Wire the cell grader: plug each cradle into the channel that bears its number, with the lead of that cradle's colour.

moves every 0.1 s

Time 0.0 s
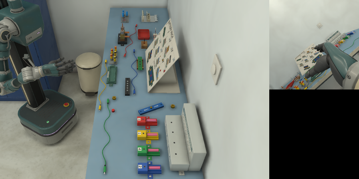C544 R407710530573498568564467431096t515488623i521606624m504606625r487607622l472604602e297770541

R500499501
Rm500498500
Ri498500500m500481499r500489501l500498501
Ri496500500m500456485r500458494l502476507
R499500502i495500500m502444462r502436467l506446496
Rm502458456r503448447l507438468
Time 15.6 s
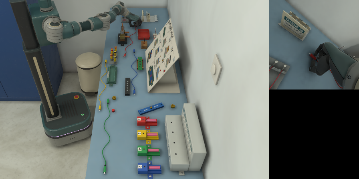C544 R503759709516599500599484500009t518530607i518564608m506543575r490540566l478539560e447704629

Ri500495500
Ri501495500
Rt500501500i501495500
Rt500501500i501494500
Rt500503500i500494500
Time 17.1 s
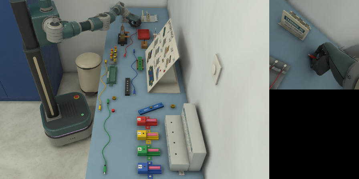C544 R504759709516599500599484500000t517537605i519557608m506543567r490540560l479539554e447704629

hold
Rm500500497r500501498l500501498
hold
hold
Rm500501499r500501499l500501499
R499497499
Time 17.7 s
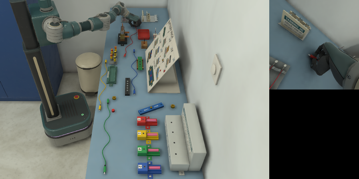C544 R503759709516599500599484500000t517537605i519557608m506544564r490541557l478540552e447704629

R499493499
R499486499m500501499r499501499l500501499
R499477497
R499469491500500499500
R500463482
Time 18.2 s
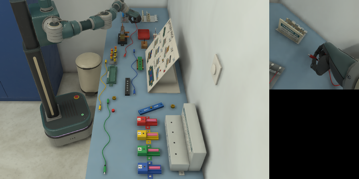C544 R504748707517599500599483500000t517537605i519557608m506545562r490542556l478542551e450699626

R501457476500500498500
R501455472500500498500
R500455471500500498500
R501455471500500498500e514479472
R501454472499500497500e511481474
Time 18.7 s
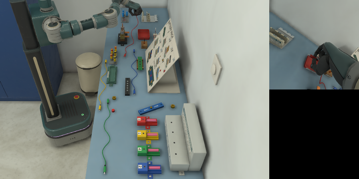C544 R505724692521598500598479500000t517537605i519557608m506545562r490542556l478542551e461686609

R501455472499500497500
R500456471500500498500
R499457470500500498500
R498457469500500498500
R497458468499500498500
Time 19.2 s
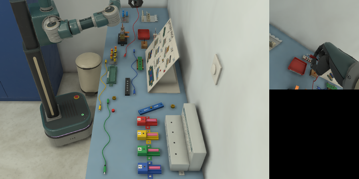C544 R505700675526597501597474500000t517537605i519557608m506545562r490542556l478542551e465674594

R496459467499500497500
R496459466
R497462465500500498500
R501466465500500498500
R507473464499501498500e498495471
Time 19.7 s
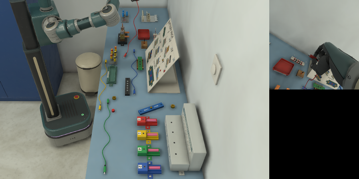C544 R506679655530595500595470500000t517537605i519557608m506545562r490542556l478542551e465665577

R515481463
R522489461
R525495459
R523500456
R517500454
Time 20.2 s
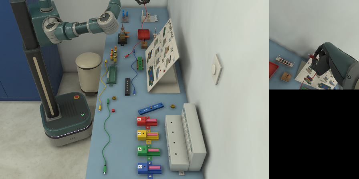C544 R518676632531595500595469500000t518537605i519557608m506545562r490542556l478542551e464666558

R509499452
R501499450
R494499450t504525481i507472475r500501500
R487499452
R480499455500500500500
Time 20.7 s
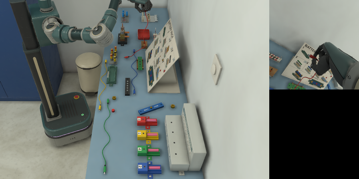C544 R517676605531595500595469500000t517537605i519557608m506545562r490543556l478542551e457671535

R473500458
R467500461
R462499465
R458499470
R454499476
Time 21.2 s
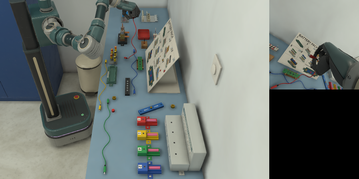C544 R500676587531595500595469500000t517537605i519557608m506545562r490543556l478542551e444677515

R454499482
R457499487
R464500491
R473500494
R482499496
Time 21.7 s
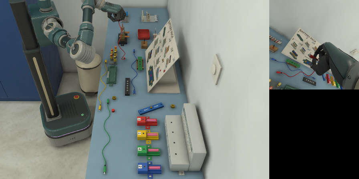C544 R479676579531595500595469500000t517537605i519557608m506545562r490543556l478542551e436679508

hold
R497499501
hold
hold
hold
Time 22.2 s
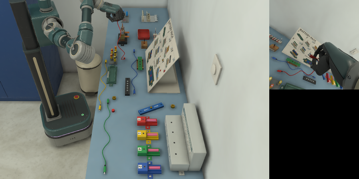C544 R477676579531595500595469500000t517537605i519557608m506545562r490543556l478542551e435679507

hold
R498499502
hold
hold
hold
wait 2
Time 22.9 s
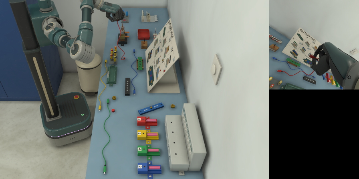C544 R477676579531595500595469500000t517537605i519557608m506545562r490543556l478542551e436678507

B499498500
B498495501
B496492501
B494488502
B493484502
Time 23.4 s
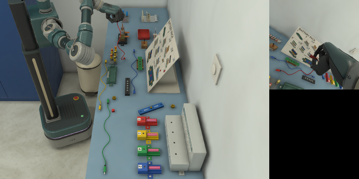C544 R477676575531595500595469500000t517537605i519557608m506545562r490543556l478542551e436678504

B491481503
B489478503
B488475503
B487471504
Rt505525482i507472474 B485468504
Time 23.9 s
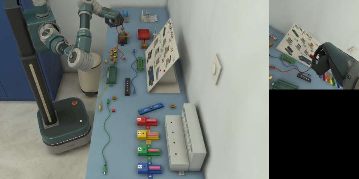C544 R477676562531595500595469501000t517537605i519557608m506545562r490543556l478542551e436678491

B484465505
B483463505
B482460505
B480458506
B479456506
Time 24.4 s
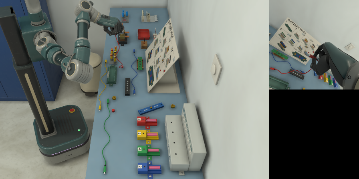C544 R477676543531595501595469503000t518537605i519557608m506545562r490543556l478542551e438678470

B478454507
B478451507
B477450507
B476449507
B475447507
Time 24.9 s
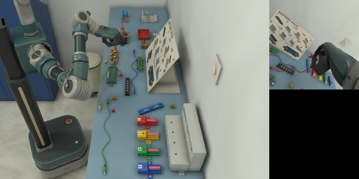C544 R478676513531595502595469506000t518537605i519557608m506545562r490543556l478542551e440678442

B475446507
B475446507
B475445508
B475445508
B474445508
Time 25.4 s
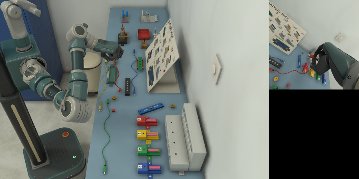C544 R479676484531595503595469509000t518537605i519557608m506545562r490543556l478542551e444678412

B474445507
B474445507
B475446507
B476447508
B476448507
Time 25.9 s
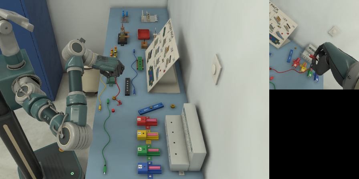C544 R482676455531595504594469511000t518537605i519556608m506545562r490543556l478542551e448678382

B477450507
B477451507
B478453507
B479455506
B480457505
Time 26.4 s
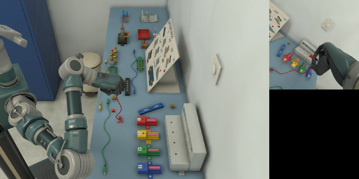C544 R484676429530595504594469514000t518537605i519556608m506545562r490543556l478542551e453678355

B481459505
B482462506
B484465506
B485467505
B486470504
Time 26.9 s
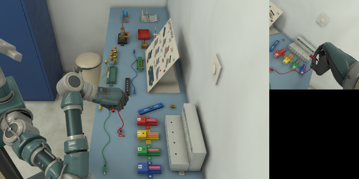C544 R487676410530595505594469515000t518537605i519556608m506545562r490543556l478542551e457678335

B487473503
B489477503
B491480503
B492484502
B494487502
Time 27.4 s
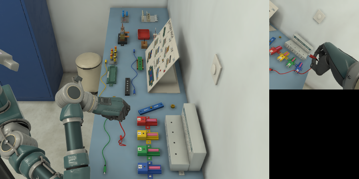C544 R489676399530595505594469516000t518537605i519556608m506545562r490543556l478542551e460678322

B496490501
B497494501
hold
hold
hold
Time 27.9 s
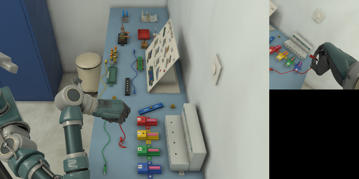C544 R489676397530595505594469517000t518537605i519556608m506545562r490543556l478542551e461678319

hold
hold
hold
hold
hold
Rt503525483i507472473
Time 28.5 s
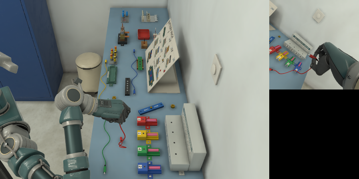C544 R489676397530595505594469517000t518537605i519556608m506545562r490543556l478542551e460678319

hold
R499500500
R505504502497498499500
R511509504494496499500
R519515507491493499500
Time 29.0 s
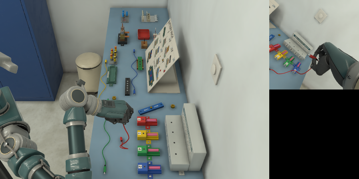C544 R493679398531595501593470522000t517537605i519557608m506545562r490543556l478542551e461679319

R524519509488491498500
R528522509486490497500
R529524510486490497500
R530525510486489497500
R531524510485489497500
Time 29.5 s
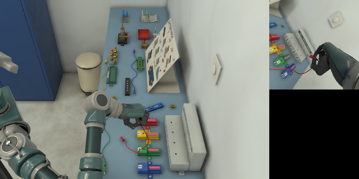C544 R509692402537591482585475547000t517537605i519557608m506545562r490543556l478542551e463683322

R531524510485489497500
R531524511485489497500
R530525510485489497500
R530524510486489497500
R531524510486489497500e508503512
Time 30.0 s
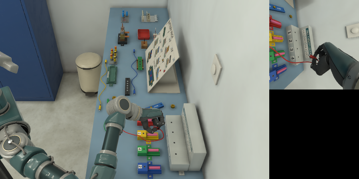C544 R528705407546582466572489569000t517537605i519557608m506545562r490543556l478542551e468685328

R531524511485489497500e509502514
R530524511485489497500e509504514
R529524510486489497500e508501514
R526522510487490497500e506487513
R523518509489492498500e505470517
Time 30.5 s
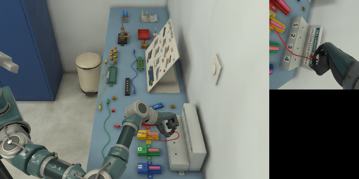C544 R545718412557569455557507582000t517537605i519557608m506545562r490543556l478542551e473684337

R522517507490493498500e503465518
R521521505491493498500e504473521
R519526504492494498500e505485520
R513527502495496499500e505497514
R506524501
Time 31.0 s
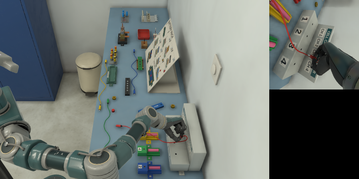C544 R555731415563561452549517586000t517537605i519557608m506545562r490543556l478542551e475672347

R502518500
R500512500
R499505500
hold
hold
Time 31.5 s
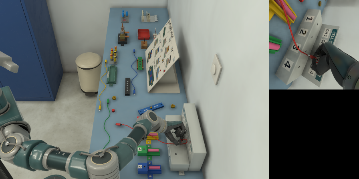C544 R556735414563561452548517586000t517537605i519557608m506545562r490543556l478542551e476674348

hold
hold
R499499500
hold
hold
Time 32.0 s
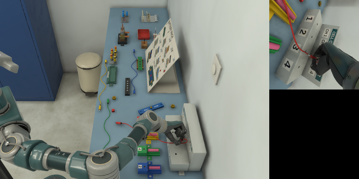C544 R556735414563561452548517586000t517537605i519557608m506545562r490543556l478542551e476674348

hold
hold
hold
hold
hold
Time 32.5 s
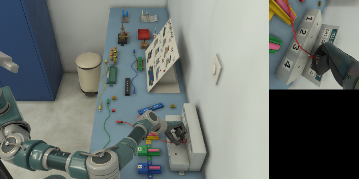C544 R556735414563561452548517586000t517537605i519557608m506545562r490543556l478542551e476674348

hold
Rt505525484
hold
hold
hold
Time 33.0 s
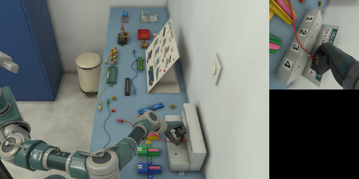C544 R556735414563561452548517586000t518537606i519557608m506545562r490543556l478542551e476674348

hold
hold
hold
hold
hold
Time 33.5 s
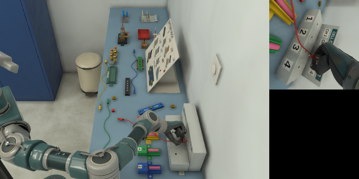C544 R556735414563561452548517586000t518537606i519557608m506545562r490543556l478542551e476674348

hold
hold
hold
hold
hold
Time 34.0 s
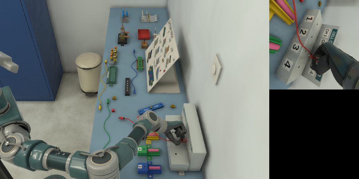C544 R556735414563561452548517586000t518537606i519557608m506545562r490543556l478542551e476674348

hold
hold
hold
hold
hold
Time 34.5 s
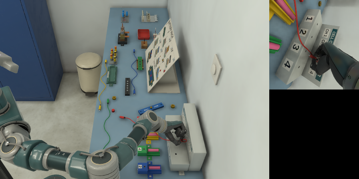C544 R556735414563561452548517586000t518537606i519557608m506545562r490543556l478542551e476674348

hold
hold
hold
hold
hold
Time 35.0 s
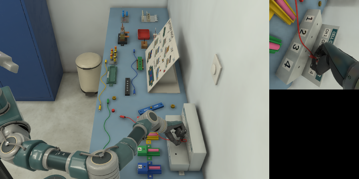C544 R556735414563561452548517586000t518537606i519557608m506545562r490543556l478542551e476674348

hold
hold
hold
hold
hold
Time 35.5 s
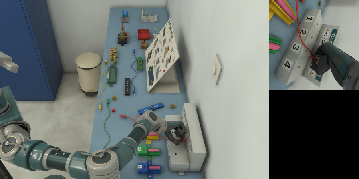C544 R556735414563561452548517586000t518537606i519557608m506545562r490543556l478542551e476674348

hold
hold
hold
hold
hold
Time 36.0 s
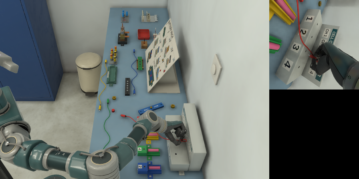C544 R556735414563561452548517586000t518537606i519557608m506545562r490543556l478542551e476674348

hold
hold
hold
hold
Rt504527478i507472476
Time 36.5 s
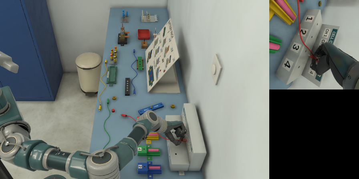C544 R556735414563561452548517586000t518537606i519557608m506545562r490543556l478542551e476674348

hold
hold
hold
hold
hold
